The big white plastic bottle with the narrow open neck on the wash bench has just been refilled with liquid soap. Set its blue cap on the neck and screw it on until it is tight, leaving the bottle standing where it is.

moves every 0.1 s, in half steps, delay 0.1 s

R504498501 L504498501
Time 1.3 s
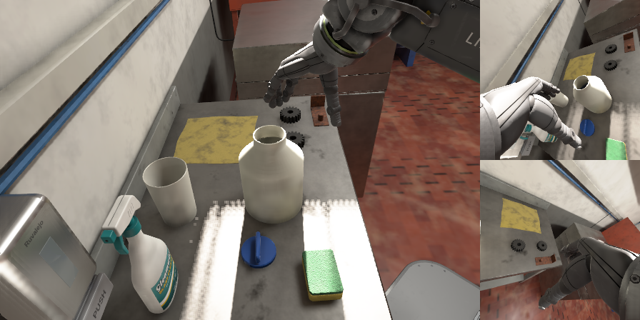C540 R577573435500600500435500576081t513490603i518589604m503590605r489590602l476588586e662518448 L517565353500600500566500424081t513510603i518411604m503410605r489410602l476412586e583545286

hold
Li501500500r500509501l500502501
Lm501500500r500536496l502520506
Li502500500m502500500r502554473l505545497
Lr502545457l506552473
Lr502521461l504533460
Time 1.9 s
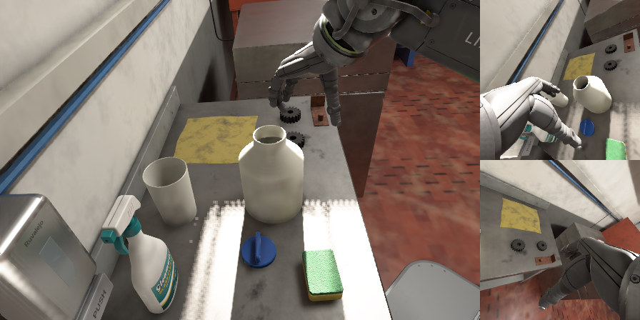C540 R577573435500600500435500576081t513490603i518589604m503590605r489590602l476588586e662518448 L517565353500600500566500424081t513510603i519411604m504410605r489446597l478434591e583545286

Ll502511468
Ll500500488
Lr500500498l501500498
L498514498r500500498l500500498
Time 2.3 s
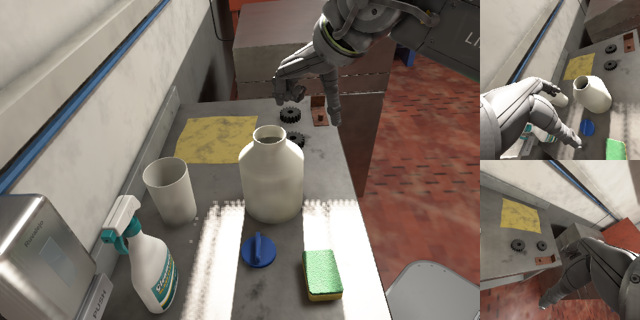C540 R577573435500600500435500576081t513490603i518589604m503590605r489590602l476588586e662518448 L517565353500600500566500424081t513511603i520411604m505410605r491467558l482468552e583545286

L488538498500498500500
L476568496
R502500498 L464594496500496500500r500499499
L458612498500496500500e479522495
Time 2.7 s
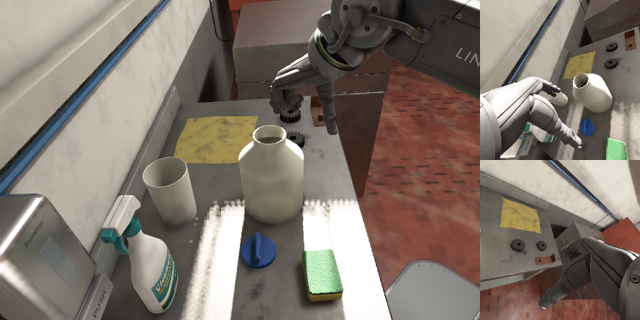C540 R577573435500600500435500576081t513490603i518589604m503590605r489590602l476588586e662518448 L515570352500600501566500425081t513511603i520411604m505410605r491467557l482468551e582546286

L456618497500494502500
L458620498
L458620496500494502500
L458622496
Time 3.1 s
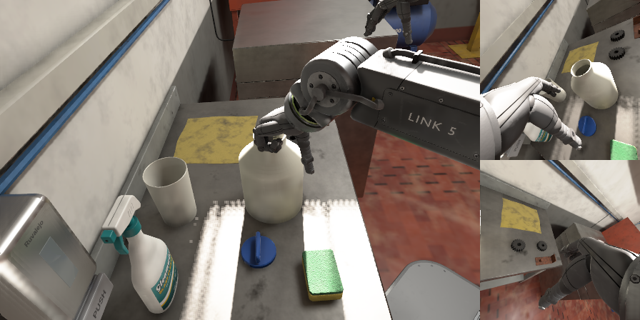C540 R577573435500600500435500576081t513490603i518589604m503590605r489590602l476588586e662518448 L507589352500600501568500427081t513511603i520411604m505410605r492466556l482468550e578550285

L456622495498494502500
L456622495498494502500
L460622496
L466618497500496502500
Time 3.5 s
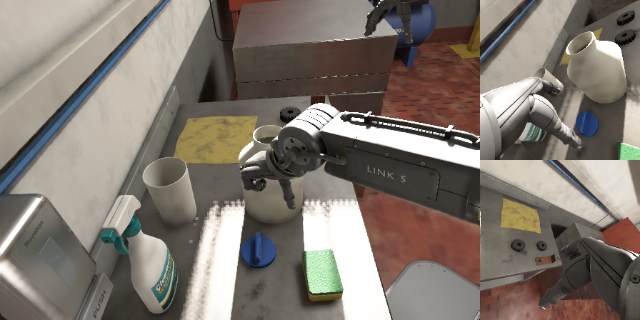C540 R577573435500600500435500576081t513490603i518589604m503590605r489590602l476588586e662518448 L500610351500600500570500429081t513511603i520411604m505410605r492466556l482468550e571555286

L474610498500496502500
L482594497
L490574498
L498550498
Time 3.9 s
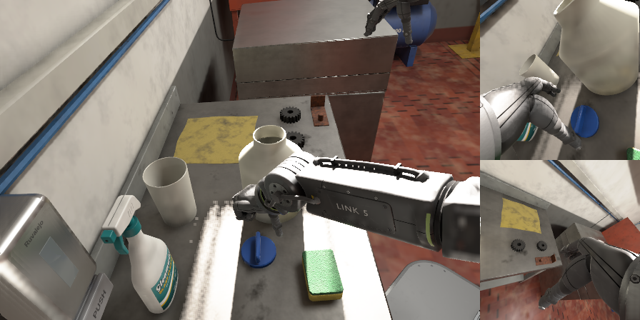C540 R577573435500600500435500576081t513490603i518589604m503590605r489590602l476588586e662518448 L494629351500600500572500430081t513511603i520411604m505410605r492466556l482468550e564560288

hold
hold
L502500500500500500500
L502498500
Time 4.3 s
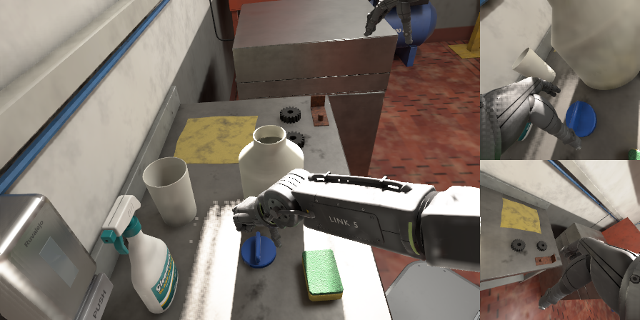C540 R577573435500600500435500576081t513490603i518589604m503590605r489590602l476588586e662518448 L494635351500600500572500430081t513511603i520411604m505410605r492466556l482468550e562561289

hold
L502504500
L500526500
L496550501
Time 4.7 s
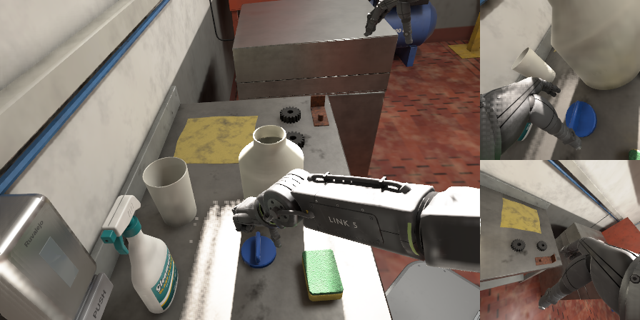C540 R577573435500600500435500576081t513490603i518589604m503590605r489590602l476588586e662518448 L494635351500600500572500430081t513511603i520411604m505410605r492466556l482468550e561561289

L496574501
L496584501
L500576500
L502558500
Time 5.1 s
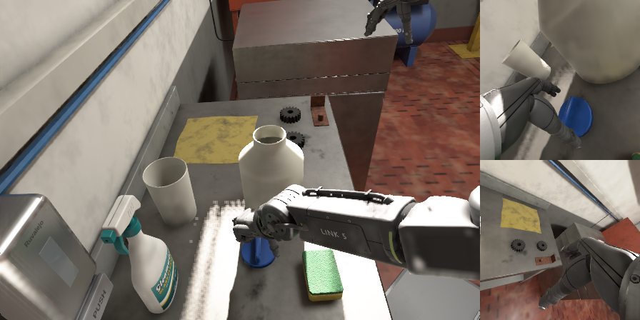C540 R577573435500600500435500576081t513490603i518589604m503590605r489590602l476588586e662518448 L493646351500600500572500430081t513511603i520411604m505410605r492466556l482468550e557565291

L504534499
hold
hold
hold
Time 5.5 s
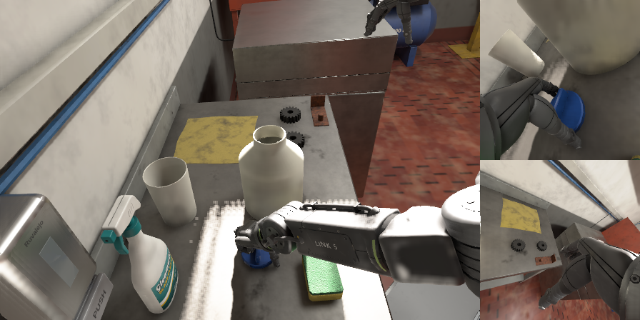C540 R577573435500600500435500576081t513490603i518589604m503590605r489590602l476588586e662518448 L493654351500600500572500430081t513511603i520411604m505410605r492466556l482468550e554568293

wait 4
L504498501
hold
hold
Li500501500m500501500
Lt500495501i500508501m500505500
hold
Li500507500m500505500
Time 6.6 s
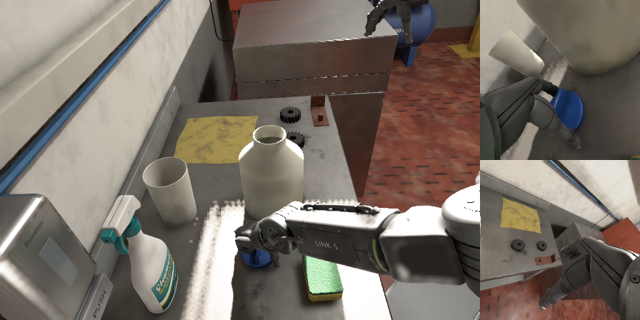C540 R577573435500600500435500576081t513490603i518589604m503590605r489590602l476588586e662518448 L493654351500600500572500430081t513510604i520414605m505411605r492466556l482468550e554568293

Lt500497500i500501500m500506500
Lt500498500
Lm500506500
Lt500497501i500503501m500501501
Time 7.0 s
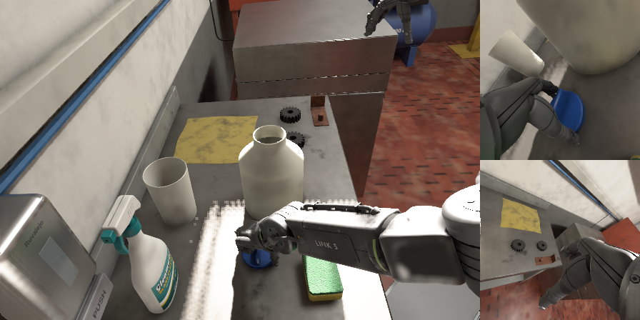C540 R577573435500600500435500576081t513490603i518589604m503590605r489590602l476588586e662518448 L493654351500600500572500430076t513506604i520417605m505418605r492466556l482468550e554568293

Lt500483502i500509501m500506500r500500499l500499499
Lt501470501i499514501m500512500r500500497l501500498
L502496500t501461498i499519501m500518499l501500498
L502482500t502463498l501500498
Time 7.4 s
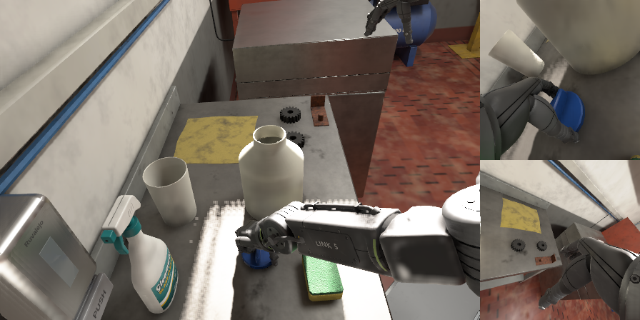C540 R577573435500600500435500576081t513490603i518589604m503590605r489590602l476588586e662518448 L493654351500600500572500430072t513504604i520419605m505419605r492466555l482467550e554568293

L502464500i498519500m500519498r500500498l501500498
L504438503500496500500r500500498l501500498
L506418503500490500500r500500498l500500498
L505402505500478500500e527448498
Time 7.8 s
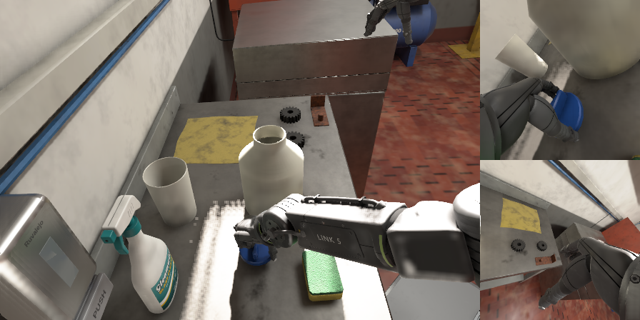C540 R577573435500600500435500576081t513490603i518589604m503590605r489590602l476588586e662518448 L493647351500600500573500431070t513503605i520421605m505419605r492466552l483467547e556566292

L505396507500466500500r500500498l500500498
L505390509500458500500
L505390509500454500500
L506388511500454502500r500499498l500499499
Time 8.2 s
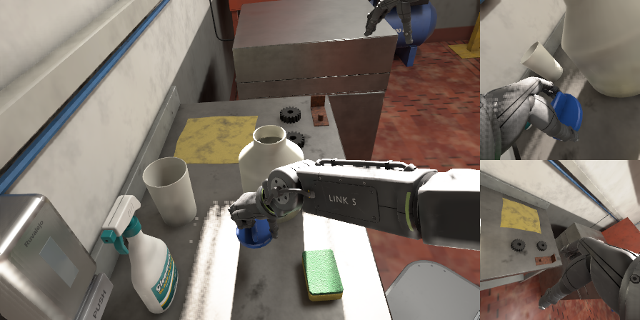C540 R577573435500600500435500576081t513490603i518589604m503590605r489590602l476588586e662518448 L493630352500600500584500446069t513502605i520422605m504419605r492467550l482467545e561557292

L506390511500454502500
L506390511502454500500
L506388511502454500500
L508390515500454500500
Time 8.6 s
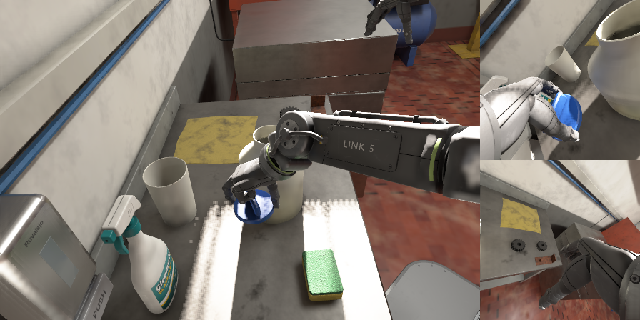C540 R577573435500600500435500576081t513490603i518589604m503590605r489590602l476588586e662518448 L493612354500600500595500470069t513502605i520423605m504419605r492466548l482466544e565550293

L510392524500454500500t501464497i498515500r500499499l500499499
L515398537500454500500
L518408551500454500500e489444559
L526426571500454500500e484436576
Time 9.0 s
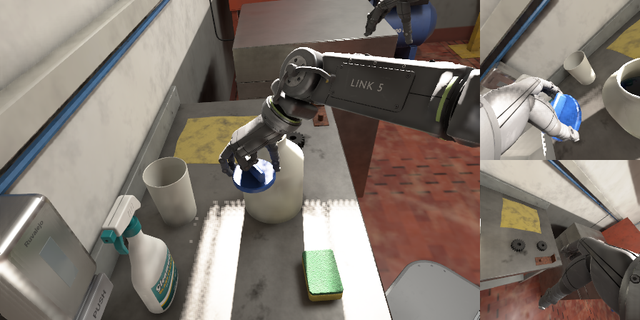C540 R577573435500600500435500576081t513490603i518589604m503590605r489590602l476588586e662518448 L495595358500600500600500496069t513502605i520423605m504419605r492465547l482465543e566543297

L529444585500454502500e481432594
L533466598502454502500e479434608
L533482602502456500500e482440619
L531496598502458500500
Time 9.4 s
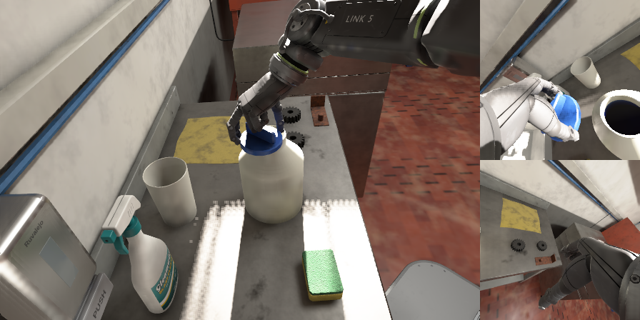C540 R577573435500600500435500576081t513490603i518589604m503590605r489590602l476588586e662518448 L499586372500600500597500523068t513502605i520423605m504418605r492465547l482465543e563532311

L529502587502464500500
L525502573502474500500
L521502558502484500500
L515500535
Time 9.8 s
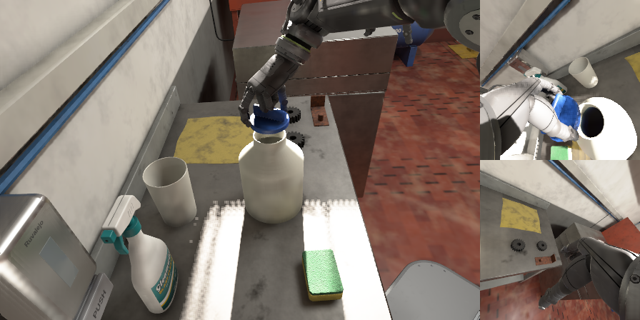C540 R577573435500600500435500576081t513490603i518589604m503590605r489590602l476588586e662518447 L503587386500600500591500542068t513501605i520423605m504418605r492465547l482465543e561525329

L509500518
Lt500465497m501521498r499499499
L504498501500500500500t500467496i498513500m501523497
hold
